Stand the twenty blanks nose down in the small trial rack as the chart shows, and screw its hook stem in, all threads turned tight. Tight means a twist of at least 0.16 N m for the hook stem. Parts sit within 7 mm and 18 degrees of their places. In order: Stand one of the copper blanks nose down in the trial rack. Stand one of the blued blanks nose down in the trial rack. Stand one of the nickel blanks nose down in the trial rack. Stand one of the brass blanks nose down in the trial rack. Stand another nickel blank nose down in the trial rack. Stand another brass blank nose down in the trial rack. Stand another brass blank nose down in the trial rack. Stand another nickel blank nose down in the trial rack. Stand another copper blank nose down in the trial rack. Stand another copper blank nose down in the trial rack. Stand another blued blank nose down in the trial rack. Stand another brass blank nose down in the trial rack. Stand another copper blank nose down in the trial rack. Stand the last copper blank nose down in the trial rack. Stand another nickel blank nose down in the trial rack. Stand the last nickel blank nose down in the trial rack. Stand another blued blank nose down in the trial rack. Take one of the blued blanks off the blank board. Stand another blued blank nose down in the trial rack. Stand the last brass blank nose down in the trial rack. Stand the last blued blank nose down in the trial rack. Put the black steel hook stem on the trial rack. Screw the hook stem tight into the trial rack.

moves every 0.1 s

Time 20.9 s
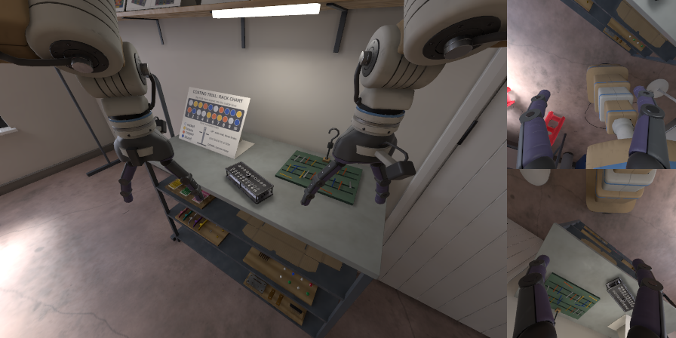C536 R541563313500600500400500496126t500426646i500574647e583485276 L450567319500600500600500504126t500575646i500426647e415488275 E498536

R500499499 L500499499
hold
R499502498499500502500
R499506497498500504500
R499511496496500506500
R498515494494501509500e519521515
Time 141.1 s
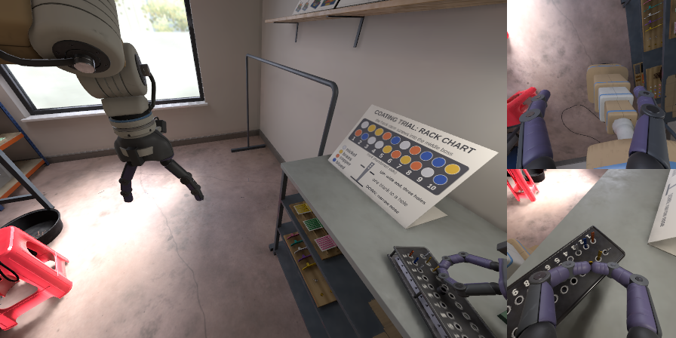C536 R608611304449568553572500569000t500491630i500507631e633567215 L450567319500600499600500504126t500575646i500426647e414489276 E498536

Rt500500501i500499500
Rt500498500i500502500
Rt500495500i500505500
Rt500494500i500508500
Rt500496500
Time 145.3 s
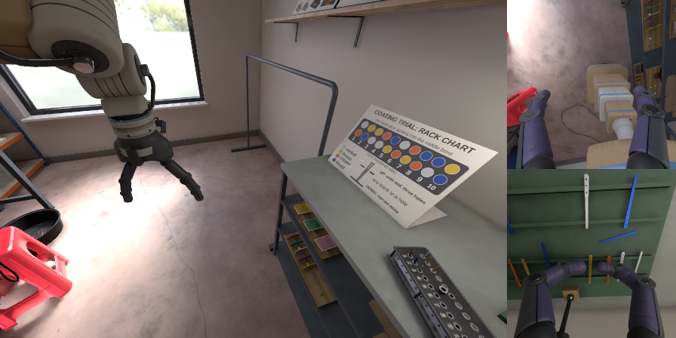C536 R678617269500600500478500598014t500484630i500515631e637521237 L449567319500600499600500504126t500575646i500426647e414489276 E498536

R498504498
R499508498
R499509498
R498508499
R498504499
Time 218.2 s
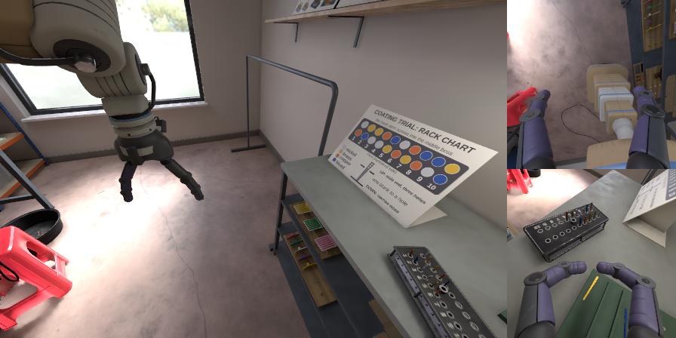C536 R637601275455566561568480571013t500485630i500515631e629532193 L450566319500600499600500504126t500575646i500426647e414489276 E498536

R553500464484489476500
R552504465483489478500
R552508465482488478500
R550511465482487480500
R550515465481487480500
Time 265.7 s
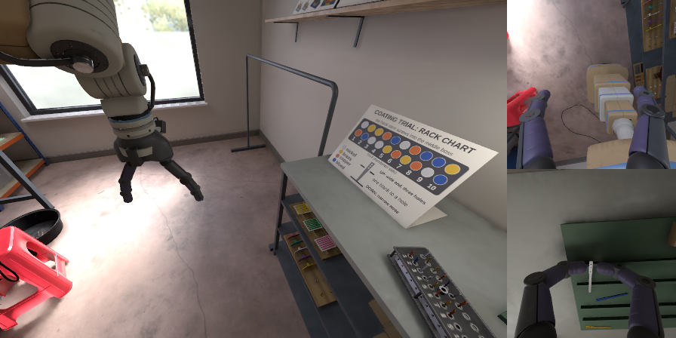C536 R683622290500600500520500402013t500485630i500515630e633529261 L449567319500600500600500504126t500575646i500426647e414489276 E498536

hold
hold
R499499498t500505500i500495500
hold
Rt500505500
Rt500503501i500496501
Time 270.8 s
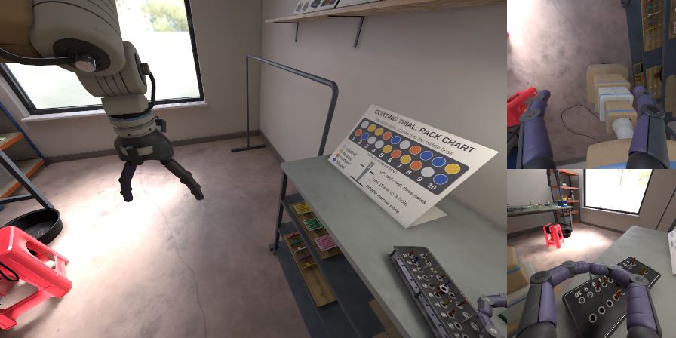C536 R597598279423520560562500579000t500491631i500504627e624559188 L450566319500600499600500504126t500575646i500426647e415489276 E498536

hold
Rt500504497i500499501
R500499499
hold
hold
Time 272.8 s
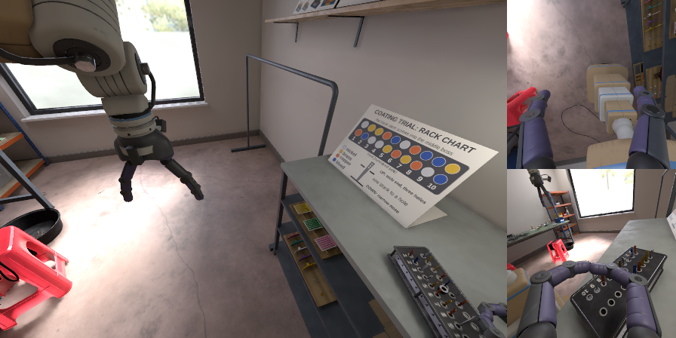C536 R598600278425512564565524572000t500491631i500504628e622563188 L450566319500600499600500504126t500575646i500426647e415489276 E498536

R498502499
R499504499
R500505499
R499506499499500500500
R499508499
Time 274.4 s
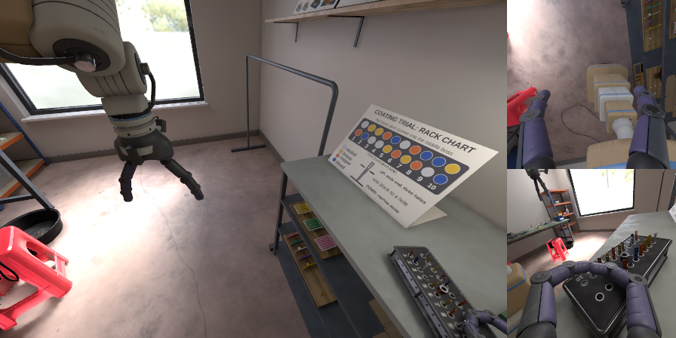C536 R598609278424513564565524572000t500491631i500504628e623565191 L450566319500600499600500504126t500575646i500426647e414489276 E498536

Rt500500498i500504502
Rt500495499i500509503
Rt500494499i500510502
Ri500508502
hold
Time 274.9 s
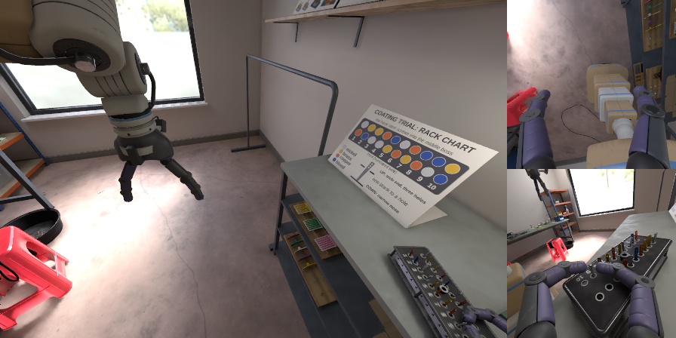C536 R598609278424513564565525572012t500485630i500514630e623565191 L450566319500600499600500504126t500575646i500426647e415489276 E498536

Ri500501500
hold
R500496499
R500494498501500499500
R504491495504499495500
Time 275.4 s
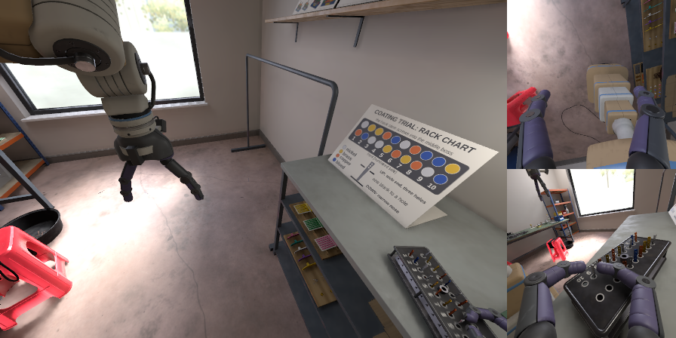C536 R599608278425513564565523572013t500484630i500514630e623565191 L450566319500600499600500504126t500575646i500426647e415489276 E498536

R510489493508497487500
R516490490514494477500
R521492487520491467500
R525494485524488461500
R525496485524486461500
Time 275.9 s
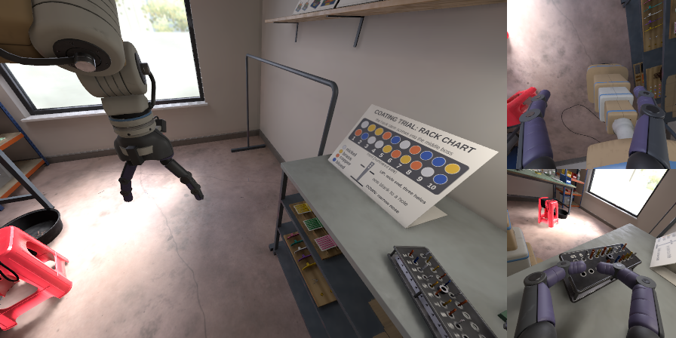C536 R610605272427533560550465579013t500484630i500514630e627549190 L450566319500600499600500504126t500575646i500426647e414489276 E498536

R527497484524483460500
R526497485523480461500
R526497485523477461500
R526498484522475462500
R526499484520473463500
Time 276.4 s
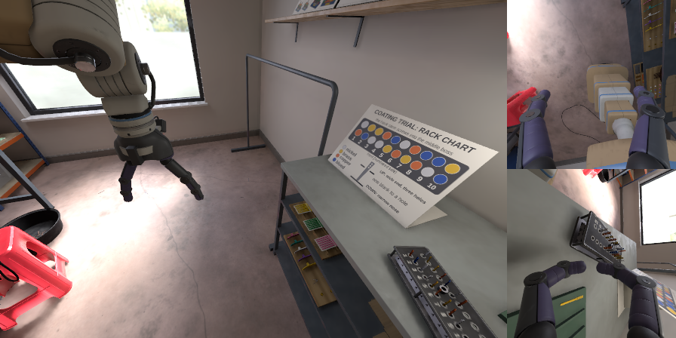C536 R625605264437558552477422559013t500484630i500514630e630529194 L450566319500600499600500504126t500575646i500426647e414489276 E498536

R526499485518472464500
R527500485518469465500
R527500484516466466500
R526501484514465467500
R526501484513463468500
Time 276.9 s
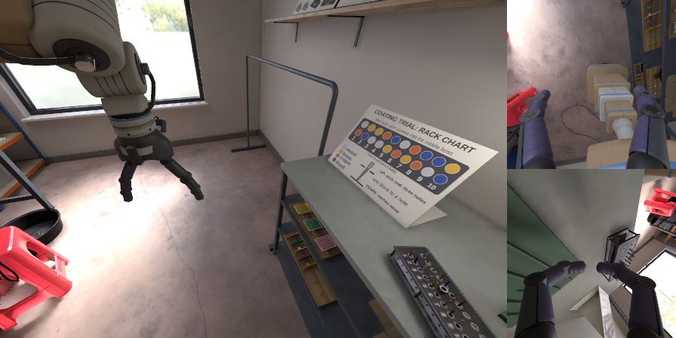C536 R640607256453579539414448501013t500484630i500514630e630513203 L450566319500600500600500504126t500575646i500426647e414489276 E498536

R526502484512461471500e500483519
R526502485510459472500e501485520
R525503485507459473500
R526504485506457474500
R526504485504455476500
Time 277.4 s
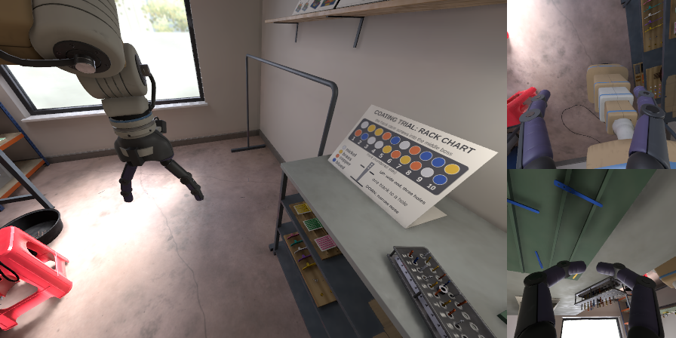C536 R655610248471593523429495430013t500484630i500514630e630505215 L450567319500600500600500504126t500575646i500426647e414489276 E498536

R526504485502456478500
R526505484500454480500
R525505485498454482500
R525506485497455484500
R522507487496459486500
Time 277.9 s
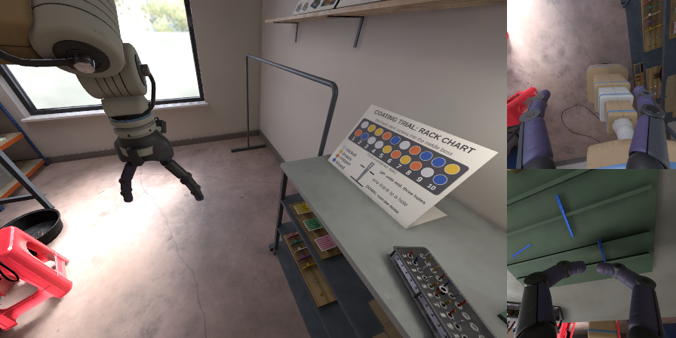C536 R670614240492600505506506400013t500484630i500514630e630503228 L450567319500600500600500504126t500575646i500426647e414489276 E498536

R516507490496469489500
R509505494497482494500
R503503496499492497500
R501501498500496498500
hold
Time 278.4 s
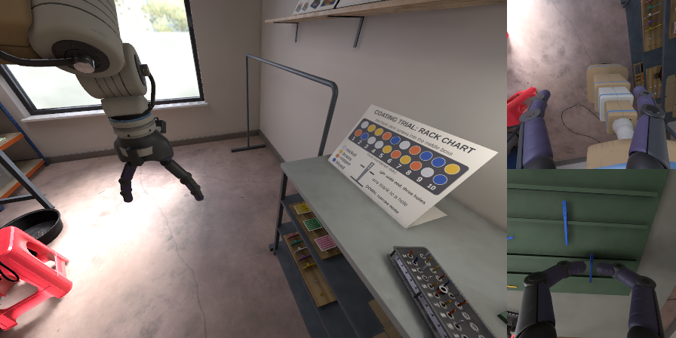C536 R674616237500600501531501405013t500484630i500514630e631505233 L449567319500600500600500504126t500575646i500426647e414489276 E498536

hold
hold
R499502498
R500506498499501500500
R500509498
R499510499
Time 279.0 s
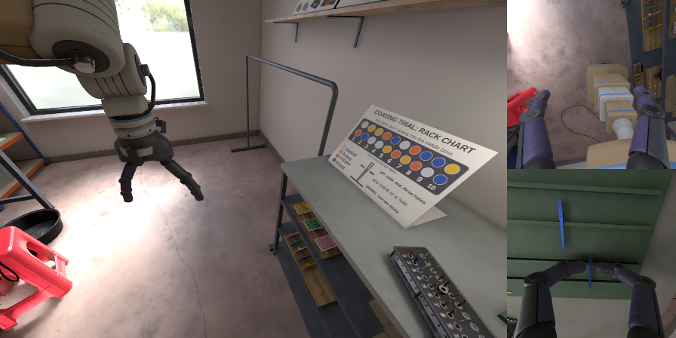C536 R674620237500600500530500405013t500484630i500514630e632507233 L450567319500600499600500504126t500575646i500426647e414489276 E498536

R499508499
R499505499
hold
hold
hold
Rt500505500i500495500
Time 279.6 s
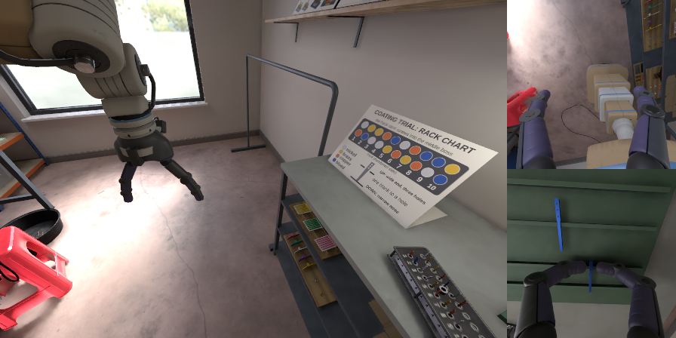C536 R674622237500600500530500405013t500485630i500514630e633509233 L450567319500600499600500504126t500575646i500426647e414489276 E498536

hold
hold
Rt500503501i500496501
Rt500503501i500496501
Rt500503501i500496501
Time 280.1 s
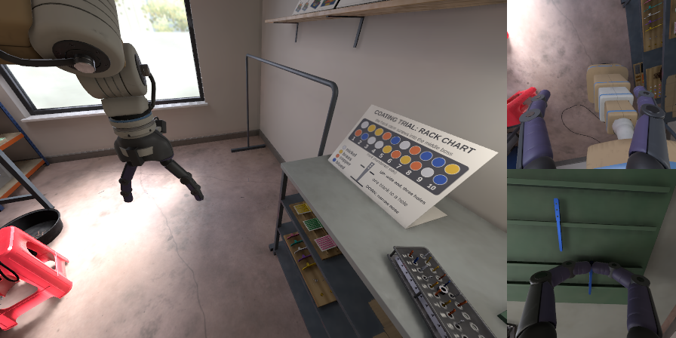C536 R674622237500600500530500405000t500491630i500508631e633509233 L450567319500600499600500504126t500575646i500426647e414489276 E498536

Rt500499500i500499500
Rt500501498i500497497
Rt500503497i500494496
Rt500504497i500493495
R499498499i500493496
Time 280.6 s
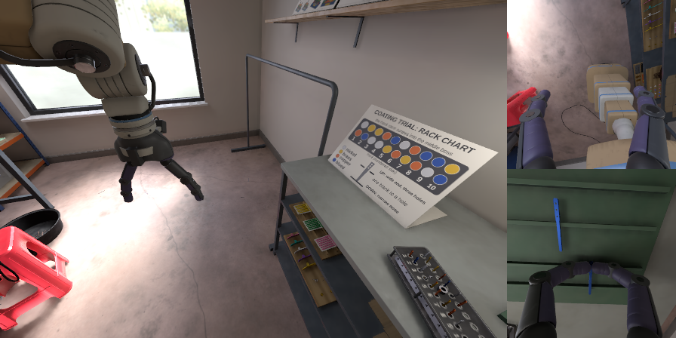C536 R674622237500600500530500405000t500491629i500508630e633509233 L450567319500600499600500504126t500575646i500426647e414489276 E498536

R499496499
R498491500500502500500
R496487501501504501500
R491485505502512503500
R483485510504524506500
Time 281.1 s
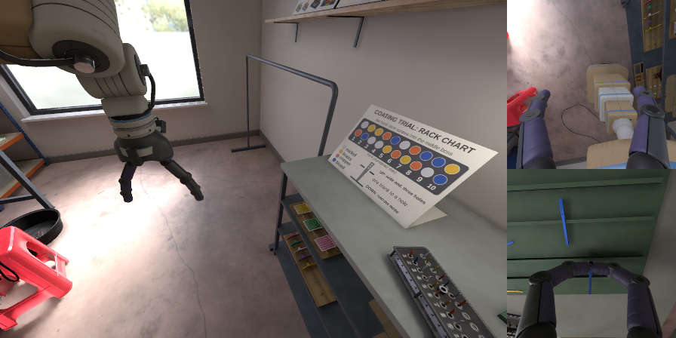C536 R671617239497600502517502401000t500491629i500508630e632505232 L449567319500600499600500504126t500575646i500426647e414489276 E498536

R475485515505536509500
R470487519506544513500
R467488521505548516500
R466488521503548518500
R465487522501549520500
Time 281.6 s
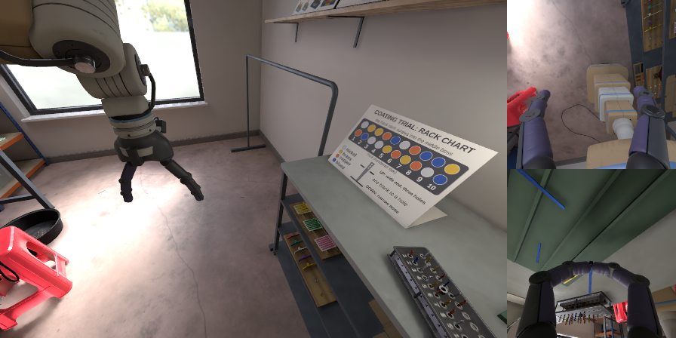C536 R654611250480596520437502423000t500491629i500508630e629502220 L450567319500600499600500504126t500575646i500426647e414489276 E498536

R465487522500548522500
R466488522498546524500
R466488522496545526500
R466489521494544528500
R467489520493543530500
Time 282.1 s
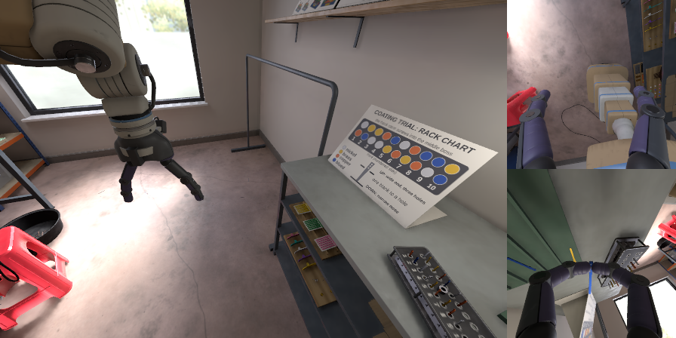C536 R636605263462584538408461496000t500491629i500508630e627506206 L450567319500600499600500504126t500575646i500426647e414489276 E498536

R468489520491542532500
R470489519489539533500
R471490518487538535500
R472490518486537536500
R474491516485534537500
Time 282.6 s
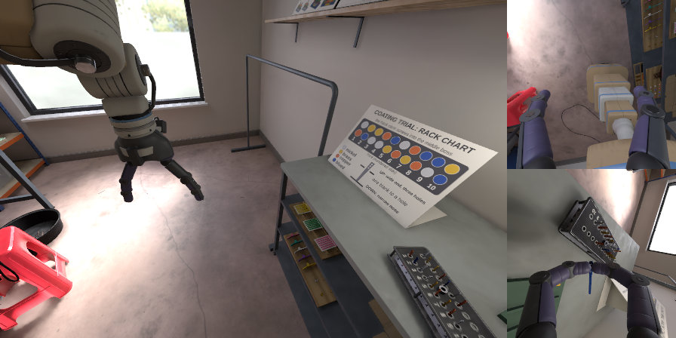C536 R620600274448566553467426559000t500491629i500508630e628518196 L450567319500600499600500504126t500575646i500426647e414489276 E498536

R476492515484532539500
R477493514483530540500
R480493512482527541500
R482494510481524542500
R484495509480522541500e497535493
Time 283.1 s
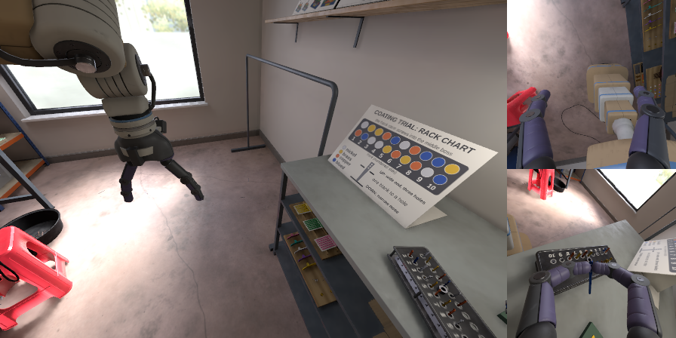C536 R609596281436542564550460576000t500491629i500508630e628534190 L450567319500600499600500504126t500575646i500426647e414489277 E498536

R486498508481518538500
R488502507485514531500
R491504505491508520500
R494505503495504510500
R497504501
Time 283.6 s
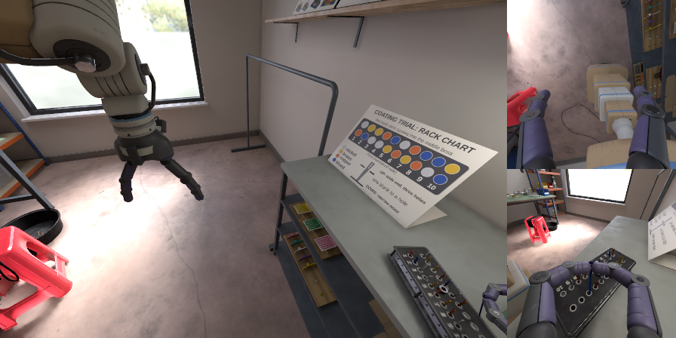C536 R605598285434530569572500569000t500491629i500508630e627546189 L450566319500600499600500504126t500575646i500426647e414489276 E498536

R498502500
hold
hold
hold
R498499500502500502500
R496500501504500504500
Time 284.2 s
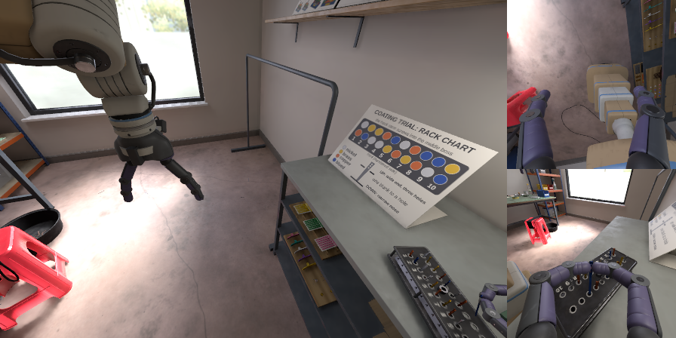C536 R604599285433527569572500569000t500491629i500508630e627547189 L450567319500600499600500504126t500575646i500426647e414489276 E498536

R497503501504500503500
R498506500503500502500
R498508499
R499507498
R500506498
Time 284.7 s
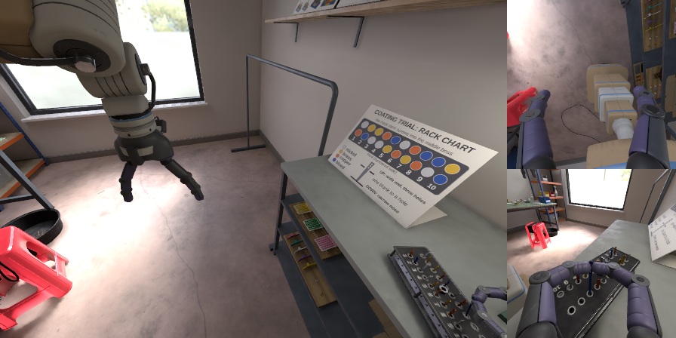C536 R604603285433523570572500569000t500491629i500508630e627551190 L450566319500600499600500504126t500575646i500426647e414489276 E498536

R501505497
R502503496497500497500
R504502494493500494500
R505502492489500490500
R506503491486500487500
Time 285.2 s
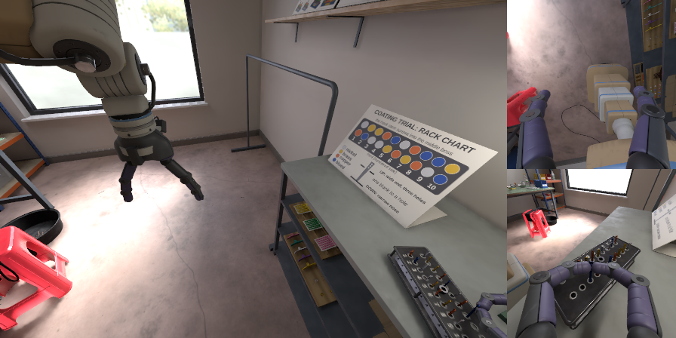C536 R606605283436538567572500569000t500491629i500508630e628546190 L450566319500600499600500504126t500575646i500426647e414489276 E498536

R504505494484500484500
R501507498482500482500
R499507500484500485500
R498504500489500490500
R499502499494500494500
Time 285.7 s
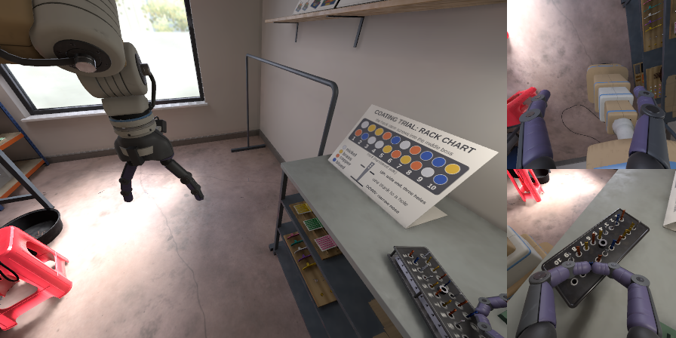C536 R607610282449568553572500569000t500491629i500508630e631535195 L450567319500600499600500504126t500575646i500426647e415489276 E498536

R499500499
hold
hold
Rt500502499i500496498
Rt500500499i500499500
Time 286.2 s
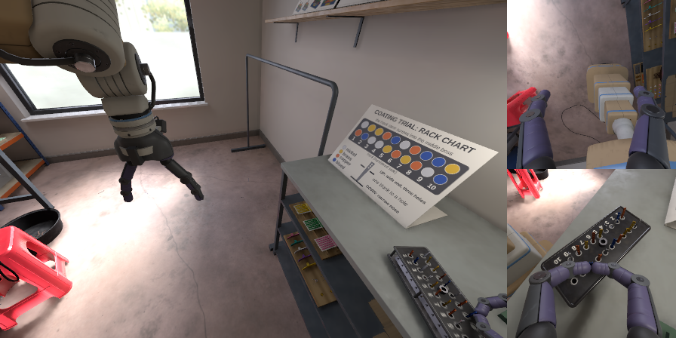C536 R607610282450569552572500569000t500491629i500508630e631535195 L450566319500600499600500504126t500575646i500426647e414489276 E498536

Rt500498500i500502500
Rt500495500i500505500
Ri500506500
Ri500505500
Rt500498501
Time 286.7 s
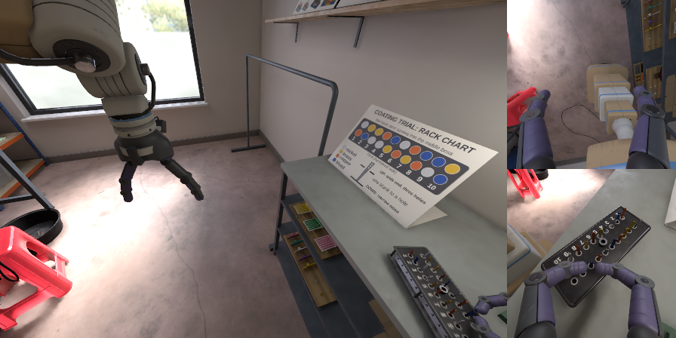C536 R607610282450569552572500569011t500486629i500513630e631535195 L450566319500600499600500504126t500575646i500426647e414489276 E498536

Ri500502501
R499497499500500499500
R500494498
R504489497500499498500
R510485494500497495500
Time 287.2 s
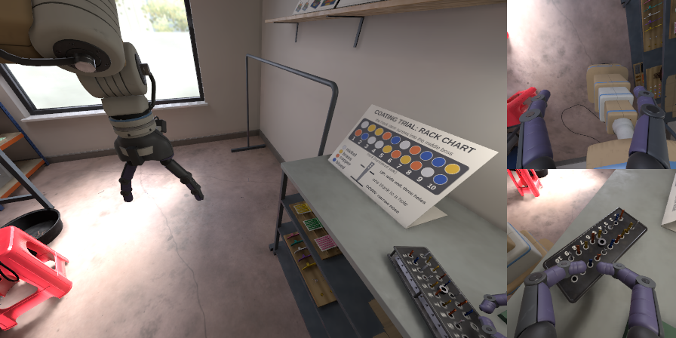C536 R609607281451570552571498570013t500485630i500514631e630533194 L450566319500600499600500504126t500575646i500426647e414489276 E498536

R521483491499495490500
R533483487499491485500
R543485484498488481500
R550487481497485478500
R553490480496484477500
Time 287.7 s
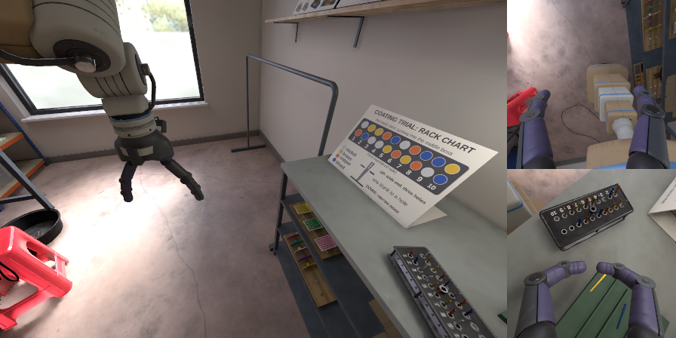C536 R631601273467585541552481583013t500485630i500514631e629522196 L450567319500600500600500504126t500575646i500426647e414489276 E498536

R554494480495483477500
R554499480494482477500
R553503480493482478500
R554506479491481478500
R554510479490481479500
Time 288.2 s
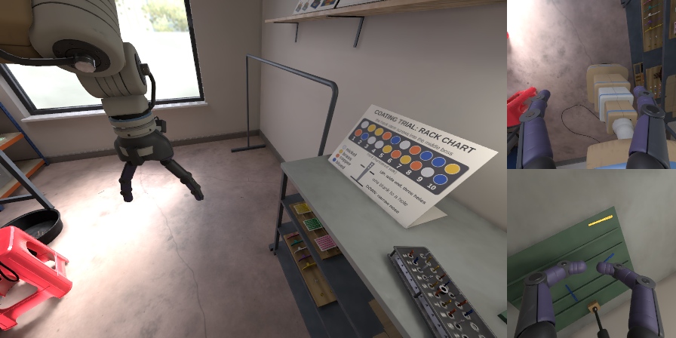C536 R660602262492597523513479597013t500485630i500514631e630512206 L450566319500600500600500504126t500575646i500426647e414489276 E498536

R553514480490482480500
R551516481489482481500
R545517482489484483500
R538518484491486486500
R528516488493490490500
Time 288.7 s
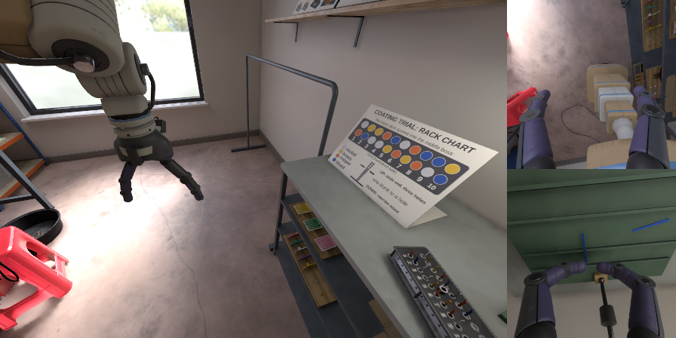C536 R685612253515599507480496598013t500485630i500514631e634514218 L449566319500600500600500504126t500575646i500426647e414489276 E498536

R515511493496495494500
R506506496498497496500
R502502498499499498500
hold
hold
hold
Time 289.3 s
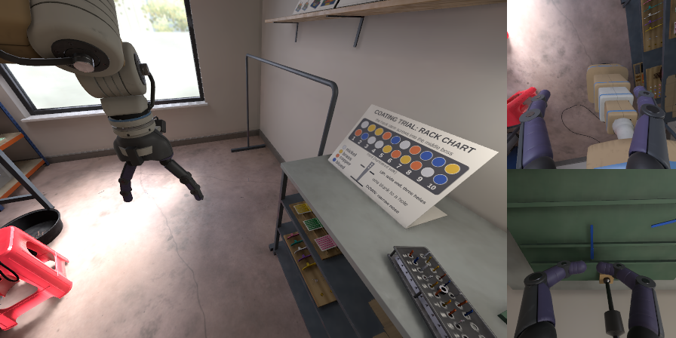C536 R688615252519598504476500597013t500485630i500514631e636516221 L449566319500600499600500504126t500575646i500426647e414489276 E498536

R500501499499499503500
R501504500498498507500
R501507501497497510500
R501509501497496512500
R500510500498497510500
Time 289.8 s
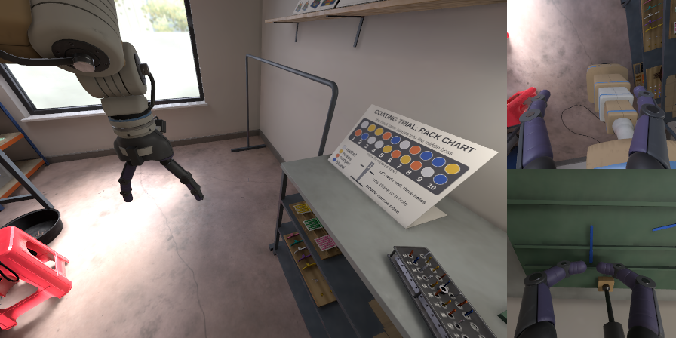C536 R689618253505600501472501596013t500485630i500514631e638523229 L450566319500600500600500504126t500575646i500426647e414489276 E498536

R499509499499499505500
R499506499
R499503498500500500500
hold
hold
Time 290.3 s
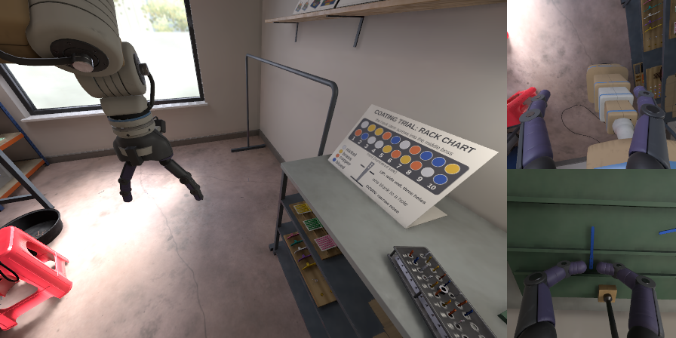C536 R689622253500600500471500596013t500485630i500514631e639528233 L449566319500600500600500504126t500575646i500426647e414489276 E498536

R498499499
hold
Rt500506500i500495500
hold
Ri500495500
